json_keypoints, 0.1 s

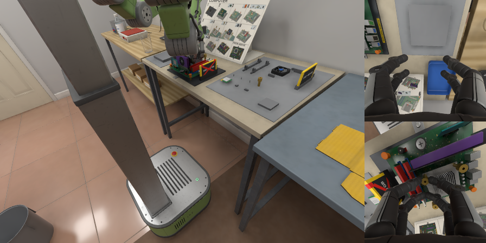R 382 96 871, 0 0 -100, 36 93 0, 10, tips 19 -13 146, 18 13 145, -18 6 144, -18 -5 144. L 456 392 943, 0 0 -100, 3 100 0, 72, tips 18 44 147, 18 -44 147, -18 -44 147, -18 44 147. Base. Camera -134 -555 1193, 37 65 -66, 80 -58 -13
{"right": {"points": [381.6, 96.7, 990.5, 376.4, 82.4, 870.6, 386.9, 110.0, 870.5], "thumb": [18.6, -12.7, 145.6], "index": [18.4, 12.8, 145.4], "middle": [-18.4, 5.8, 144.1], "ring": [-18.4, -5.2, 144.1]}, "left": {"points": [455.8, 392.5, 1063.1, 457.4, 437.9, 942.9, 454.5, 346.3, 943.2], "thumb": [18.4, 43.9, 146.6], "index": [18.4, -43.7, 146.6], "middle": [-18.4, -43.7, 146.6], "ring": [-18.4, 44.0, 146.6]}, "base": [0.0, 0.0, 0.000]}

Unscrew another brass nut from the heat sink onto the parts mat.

{"right": {"points": [382.6, 105.1, 990.7, 384.0, 94.6, 870.7, 381.3, 114.4, 870.7], "thumb": [18.6, -3.3, 141.6], "index": [18.4, -1.5, 139.9], "middle": [-18.4, -5.9, 138.7], "ring": [-18.4, 6.8, 139.2]}, "left": {"points": [456.0, 392.6, 1063.1, 457.5, 437.9, 943.0, 454.6, 346.3, 943.3], "thumb": [18.4, 44.2, 146.6], "index": [18.4, -43.5, 146.6], "middle": [-18.4, -43.5, 146.6], "ring": [-18.4, 44.2, 146.1]}, "base": [-0.1, -0.1, 0.000]}
